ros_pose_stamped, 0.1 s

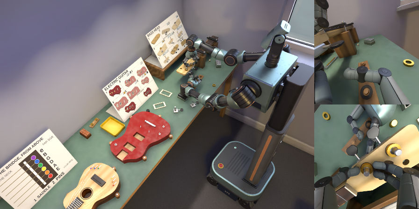R 674 -118 141, 0 0 -100, 52 85 0, 26, tips 0 -22 129, 12 21 131, -12 21 131. L 584 -127 60, 8 -98 -19, -96 -2 -28, 56, tips 0 -28 106, 12 -102 130, -12 -100 131. Base. Camera -264 1227 1497, 48 -47 -74, -75 -66 -6
right_pose: {position: {x: 0.6739, y: -0.1178, z: 0.1409}, orientation: {x: 0.271, y: 0.962, z: -0.002, w: 0.001}}
right_gripper: {position: 0.0260}
right_thumb: {thumb_x: 0.0000, thumb_y: -0.0224, thumb_z: 0.1291}
right_index: {index_x: 0.0115, index_y: 0.0205, index_z: 0.1306}
right_middle: {middle_x: -0.0115, middle_y: 0.0210, middle_z: 0.1311}
left_pose: {position: {x: 0.5838, y: -0.1271, z: 0.0604}, orientation: {x: 0.484, y: -0.602, z: 0.525, w: 0.358}}
left_gripper: {position: 0.0559}
left_thumb: {thumb_x: 0.0000, thumb_y: -0.0279, thumb_z: 0.1063}
left_index: {index_x: 0.0115, index_y: -0.1020, index_z: 0.1298}
left_middle: {middle_x: -0.0115, middle_y: -0.1000, middle_z: 0.1313}
base: {forward: 0.0000, left: 0.0000, turn_left: 0.000}

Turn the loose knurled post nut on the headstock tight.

right_pose: {position: {x: 0.6736, y: -0.1176, z: 0.1413}, orientation: {x: 0.027, y: 1.000, z: -0.004, w: 0.001}}
right_gripper: {position: 0.0257}
right_thumb: {thumb_x: 0.0000, thumb_y: -0.0222, thumb_z: 0.1291}
right_index: {index_x: 0.0115, index_y: 0.0205, index_z: 0.1305}
right_middle: {middle_x: -0.0115, middle_y: 0.0209, middle_z: 0.1309}
left_pose: {position: {x: 0.5840, y: -0.1268, z: 0.0616}, orientation: {x: 0.481, y: -0.605, z: 0.529, w: 0.352}}
left_gripper: {position: 0.0580}
left_index: {index_x: 0.0115, index_y: -0.1068, index_z: 0.1248}
left_middle: {middle_x: -0.0115, middle_y: -0.1002, middle_z: 0.1311}
base: {forward: 0.0000, left: 0.0001, turn_left: 0.000}
